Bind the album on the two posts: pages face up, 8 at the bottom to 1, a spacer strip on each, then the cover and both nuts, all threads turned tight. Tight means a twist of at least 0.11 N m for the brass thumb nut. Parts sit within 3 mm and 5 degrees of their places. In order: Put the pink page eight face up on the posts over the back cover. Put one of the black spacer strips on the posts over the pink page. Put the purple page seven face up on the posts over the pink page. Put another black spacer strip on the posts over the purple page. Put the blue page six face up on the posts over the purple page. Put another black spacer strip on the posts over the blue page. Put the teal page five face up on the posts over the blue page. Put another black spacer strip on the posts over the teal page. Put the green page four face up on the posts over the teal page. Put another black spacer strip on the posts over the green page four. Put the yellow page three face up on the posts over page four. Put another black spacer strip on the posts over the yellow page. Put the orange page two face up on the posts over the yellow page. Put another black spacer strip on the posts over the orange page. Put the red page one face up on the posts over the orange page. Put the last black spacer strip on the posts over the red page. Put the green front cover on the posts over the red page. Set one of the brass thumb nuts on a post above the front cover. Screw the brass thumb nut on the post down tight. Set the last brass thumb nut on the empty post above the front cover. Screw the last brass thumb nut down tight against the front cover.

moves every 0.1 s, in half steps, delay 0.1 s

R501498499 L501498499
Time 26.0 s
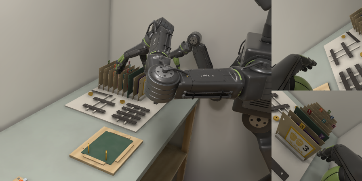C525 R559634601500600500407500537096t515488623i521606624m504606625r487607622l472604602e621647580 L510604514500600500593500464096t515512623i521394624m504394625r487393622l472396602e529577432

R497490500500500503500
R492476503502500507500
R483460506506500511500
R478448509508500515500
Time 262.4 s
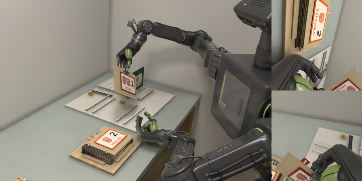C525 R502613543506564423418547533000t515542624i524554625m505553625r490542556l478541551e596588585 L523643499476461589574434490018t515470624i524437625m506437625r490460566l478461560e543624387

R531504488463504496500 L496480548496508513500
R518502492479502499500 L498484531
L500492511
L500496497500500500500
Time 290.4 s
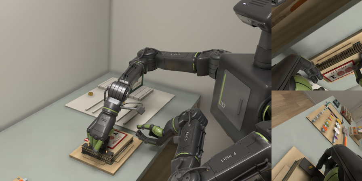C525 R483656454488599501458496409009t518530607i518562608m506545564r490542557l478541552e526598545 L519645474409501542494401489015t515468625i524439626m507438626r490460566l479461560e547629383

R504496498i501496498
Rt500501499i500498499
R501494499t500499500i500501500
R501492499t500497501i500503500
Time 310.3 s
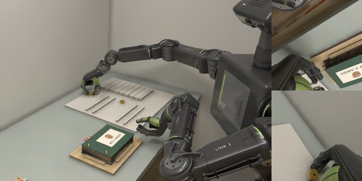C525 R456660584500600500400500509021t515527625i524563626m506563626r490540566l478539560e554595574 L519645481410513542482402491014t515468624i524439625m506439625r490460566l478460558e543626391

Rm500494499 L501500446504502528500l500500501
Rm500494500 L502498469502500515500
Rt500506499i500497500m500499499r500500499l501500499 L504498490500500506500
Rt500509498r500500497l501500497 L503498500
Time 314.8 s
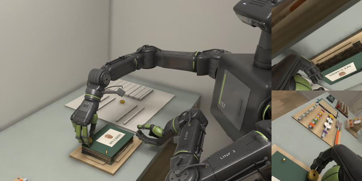C525 R471647460503600498454499411018t515528625i524561626m507561626r490543557l479542552e525596543 L519645474410500543495401490014t515468624i524439625m506439625r490460566l478460559e545626383

R501506499
R501506499
R501504499
R501502499
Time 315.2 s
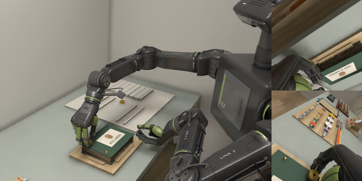C525 R471649460503600498454499411018t515528625i524561626m507561626r490543557l479542552e525597543 L519645474410500543495401490014t515468624i524439625m506439625r490460566l478460559e545626383

hold
hold
R501498499501524499500t501509498i499495498
R503498500501552499500r500500499
R503500500504568498500e503502506
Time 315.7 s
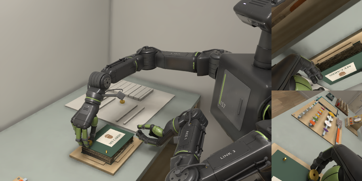C525 R471650460503600498443500418018t515528625i524561625m507561625r490543557l479542552e525595544 L519645474410500543495401490014t515468624i524439625m506439625r490460566l478460559e545626383

R503500500504576498500l500500499e498528490
R503498500504584498500t501510497i499494498m499496498
R501498499504590498500t502511497m499495498
R501498499504592498500t502512497i499493498
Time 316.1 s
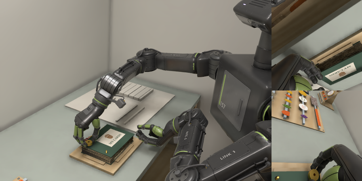C525 R471650461503600498407502463018t515529624i524561625m506561625r490543556l478542551e524599540 L519645474410500543495401490014t515468624i524439625m506439625r490460566l478460559e545626383

R501498499504594498500t502509498i499494498m500496499
R501498499504584498500t501504499i499498499m500498499
R501498499504570498500t500499500i500501500m500501500
R504498498501522499500t500498500i500503500m500503500e492498476
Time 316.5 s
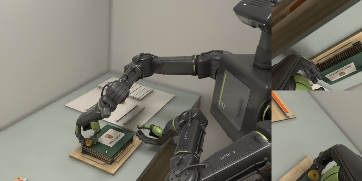C525 R471649461503600498403503526019t515527625i524561625m506561625r490543556l478542551e519601527 L519645474410500543495401490014t515468624i524439625m506439625r490460566l478460559e545626383

R504498498499464501500t500498500i500504500m500504500
R503498500496420502500
R503498500496396502500t501500500i500503500m500503500r500499501l500499501e528490575
R503498500496394502500t500501500r500498504e525478564
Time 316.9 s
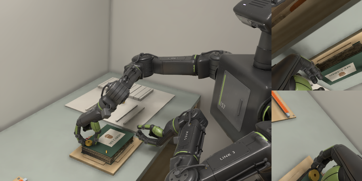C525 R471650460503600498400503493025t514525625i524565625m506565625r490543556l478542551e523600537 L520645474410500543495401490014t515468624i524439625m506439625r490460566l478460559e545626383

R503496497494406503500r500499504l501498505
R501494496494414503500t500501500m500501500r500499503l501499504
R501496499494418503500r500499506l501498504
R501496499494422503500i500500501l501499503
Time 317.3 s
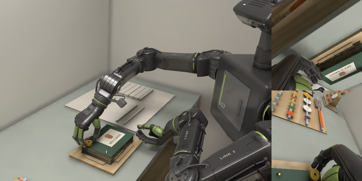C525 R471650460503600499428501431025t515526625i524566625m506567625r490541561l479540555e526598544 L519645474410500543495401490014t515468624i524439625m506439625r490460566l478460559e545626383

R501496499496424502500
R501496499497420503500r500500502l500500502
R500496497497416503500e483530451
R501498496497414503500t500506500i500494500m500495500l500500502e479540431
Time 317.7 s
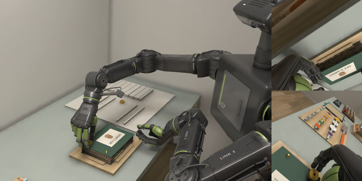C525 R471650461503600498478499402025t515526625i524566626m506567625r490540566l479539558e523602538 L519645474410500543495401490014t515468624i524439625m506439625r490460566l478460559e545626383

R503498497496416502500
R504498498496434502500t500503500i500493500m500495500
R503496500500492503500t500500499i500498499m500495500
R503498500504550501500m500495500
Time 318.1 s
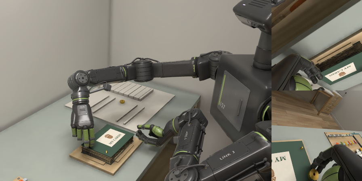C525 R471650460504600497529496404019t515528625i524562626m506562625r490540566l479539560e520606528 L519645474410500543495401489014t515468624i524439625m506439625r490460566l478460559e545627383

R503498503504580498500t500503499i499497499m501500500
R501498501504588498500t501508499i499493499m500498499r500500499l500501499
R503500500504590498500t502512498i498491498m500495497r500500497l500500498
R504500498503588497500t502514496i498490497m499492496l501500497
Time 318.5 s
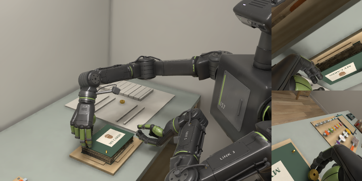C525 R471650460503600498471499404019t514528625i525562626m507562626r490540566l479539559e525605541 L520645474410500543495401490014t515468624i524439625m506439625r490460566l478460559e545627383

R504500498503584497500r500500497l501500497e513516515
R504500498504588498500t503514496r500500497e511554488
R501498499506598500500r500500497l501500497e506568464
R501498499506606500500r500500497
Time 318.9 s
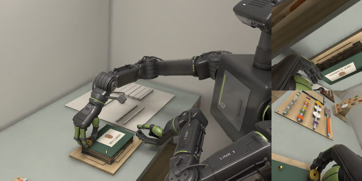C525 R471650460504600498419502442017t514529624i524561626m506561625r490540562l479539556e528614540 L519645474410500543495401490014t515468624i524439625m506439625r490460566l478460559e545626383

R501498499504612498500
R503498497506610497500t501508499i499495499m500497499l500500499e471502423
R503498497507598498500t500501500i500499500m500499500r500500501l500500501
R503498497506556500500t500498500i500502500m500502500
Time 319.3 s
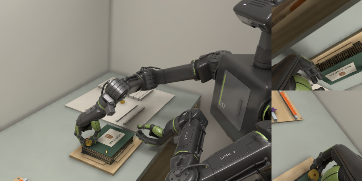C525 R471650460504600497402504517018t514528625i524561626m506561625r491540560l479539554e523616525 L520645474410500543495401490014t515468624i524439625m506439625r490460566l478460559e545626383

R503498497501490501500t501497500i500504500m500504500
R503498500499434501500i500504500
R504498501497400503500m500502500
R503498500494390503500t500501500i500504500m500502500r500500502l500500502e524482574
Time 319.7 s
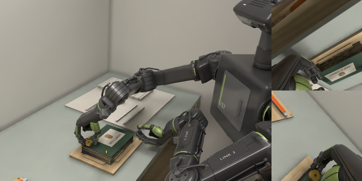C525 R471650460504600498400504500025t515525625i524565626m506565625r491540561l479539555e525616533 L520645474410500543495401489014t515468624i524439625m506439625r490460566l478460559e545626383

R501496499494396503500i499502499e516472559
R500494500494402503500r500500502
R501496499494408503500r500500502l500500502
R500496497494412503500
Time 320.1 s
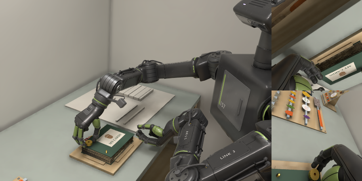C525 R471650461504600499428502430026t515526625i524567625m506566625r491540563l479539557e528611542 L519645474410500543495401490014t515468624i524439625m506439625r490460566l478460559e545626383

R500496497494414503500r499500502l500500502
R501496499496410504500
R501496499496406504500t500504499i500498500m500498500r500501502
R501496499496410502500t500507499i500496500m500495500r500501501
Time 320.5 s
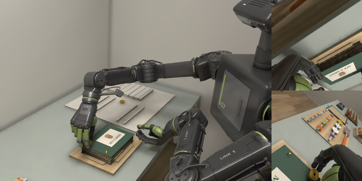C525 R471650461503600498486499401026t515526625i523567625m506566625r490540565l479539559e524611534 L519645474410500543495401490014t515468624i524439625m506439625r490460566l478460559e545626383

R503496497496418502500t500506500i500496500
R503496497497444503500t500499500i500495500m500495500
R503496497500474503500t500502500i500499500m501500500
Rt501508498i500498499m500499499r500500499l500500499
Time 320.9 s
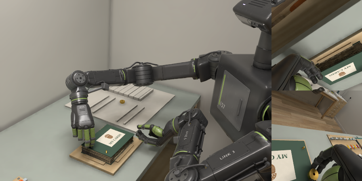C525 R471650460503600497536496407020t515528625i524564626m506561626r490540566l479539559e520609523 L519645474410500543495401489014t515468624i524439625m506439625r490460566l478460559e545626383

Rt501512497i499497499m500498499r500500497l501500497 L503498500
R503498500t501509498i499497499m500498499
Rt501508498i499496499m500497499r500500497
R504498498500500500500r500500497l500500497
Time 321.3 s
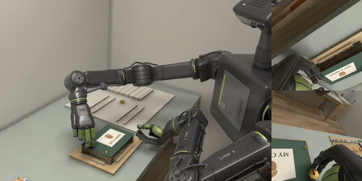C525 R471650460503600498536497407018t515530624i523565626m506562625r490540563l479539557e520608523 L519645474410500543495401490014t515468624i524439625m506439625r490460566l478460559e545626383

hold
Rr500500497
R504498498r500500497l501501498
hold
Rt501509498r500501498l500501498
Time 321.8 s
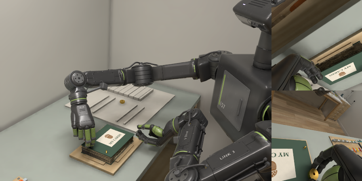C525 R471650460503600497536497407018t515530624i523564625m506562625r490540559l479540553e520609523 L519645474410500543495401490014t515468624i524439625m506439625r490460566l478460559e545626383

R504498498500510500500t501511497i500495498m500496498
R504498498501540499500t501512496i500494498r500501498l500501499e513504542
R504498498504568498500r499501499l500501499
R506498500504584498500t503512497i499495499
